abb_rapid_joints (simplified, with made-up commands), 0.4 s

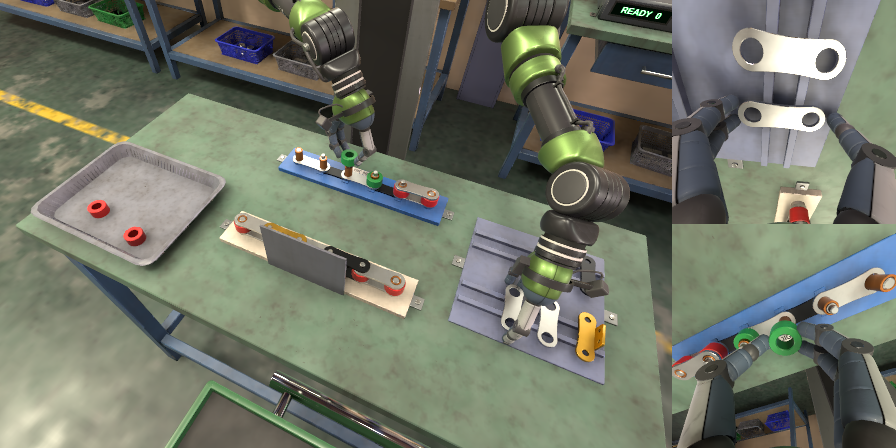R joints -41 -25 112 12 -49 160, 282 -23 921, 0 0 -100, -57 -82 1, 28, tips 0 -23 145, 12 22 146, -12 22 146. L joints 14 8 70 24 -45 141, 554 309 863, -2 0 -100, 97 -23 -2, 97, tips 0 58 145, 12 -57 147, -12 -57 147. Torso joints 816. Base. Camera 884 43 1439, -62 -9 -78, -18 98 2
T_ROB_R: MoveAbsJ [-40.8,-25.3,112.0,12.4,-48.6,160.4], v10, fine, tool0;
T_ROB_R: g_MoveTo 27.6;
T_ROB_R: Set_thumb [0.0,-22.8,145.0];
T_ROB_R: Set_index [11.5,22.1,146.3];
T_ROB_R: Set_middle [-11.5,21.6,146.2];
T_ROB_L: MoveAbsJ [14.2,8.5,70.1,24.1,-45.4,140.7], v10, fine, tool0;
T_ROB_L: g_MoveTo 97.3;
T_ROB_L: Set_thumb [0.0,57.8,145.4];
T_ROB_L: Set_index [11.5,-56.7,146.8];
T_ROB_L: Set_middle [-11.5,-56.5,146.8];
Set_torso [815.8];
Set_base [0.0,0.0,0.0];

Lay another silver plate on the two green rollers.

T_ROB_R: MoveAbsJ [-40.9,-24.8,108.8,12.9,-45.7,159.7], v40, fine, tool0;
T_ROB_R: g_MoveTo 13.0;
T_ROB_R: Set_thumb [0.0,-14.4,142.8];
T_ROB_R: Set_index [11.5,14.8,144.4];
T_ROB_R: Set_middle [-11.5,14.8,144.4];
T_ROB_L: g_MoveTo 97.7;
T_ROB_L: Set_thumb [0.0,57.2,145.3];
T_ROB_L: Set_index [11.5,-56.4,146.7];
T_ROB_L: Set_middle [-11.5,-56.7,146.7];
Set_base [-0.1,-0.1,0.0];
